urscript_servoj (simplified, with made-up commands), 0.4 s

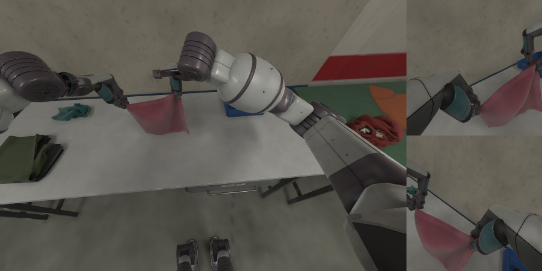R joints 77 29 -58 124 36 -91 63, 635 55 1127, 12 16 -98, 96 22 15, 0, tips 20 50 154, 31 64 155, 7 63 154. L joints 82 77 -66 128 57 -56 58, 621 280 1110, 11 -22 -97, -99 5 -12, 0, tips 22 -47 153, 31 -63 155, 6 -51 149. Torso joints 522. Base. Head -6 54. Camera 157 -7 1486, 58 -6 -81, -10 -100 0
right: servoj([1.3428, 0.5101, -1.0166, 2.1595, 0.6200, -1.5854, 1.0984])
right: rq_move(255)
right: set_thumb([0.020, 0.050, 0.154])
right: set_index([0.031, 0.064, 0.155])
right: set_middle([0.007, 0.063, 0.154])
left: servoj([1.4282, 1.3424, -1.1537, 2.2366, 1.0032, -0.9768, 1.0172])
left: rq_move(255)
left: set_thumb([0.022, -0.047, 0.153])
left: set_index([0.031, -0.063, 0.155])
left: set_middle([0.006, -0.051, 0.149])
set_torso([0.522])
set_base([0.000, 0.000, 0.0000])
set_head([-0.0996, 0.9508])

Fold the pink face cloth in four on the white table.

right: servoj([1.3206, 0.4967, -1.0319, 2.1621, 0.5652, -1.6382, 1.1725])
right: set_thumb([0.027, 0.090, 0.134])
right: set_index([0.028, 0.037, 0.143])
right: set_middle([0.007, 0.052, 0.148])
left: servoj([1.4715, 1.3267, -1.1875, 2.2791, 0.9047, -1.0774, 1.0929])
left: set_thumb([0.026, -0.085, 0.136])
left: set_index([0.028, -0.035, 0.142])
left: set_middle([0.007, -0.050, 0.148])
set_base([0.000, 0.000, 0.0001])
set_head([-0.0973, 0.9491])
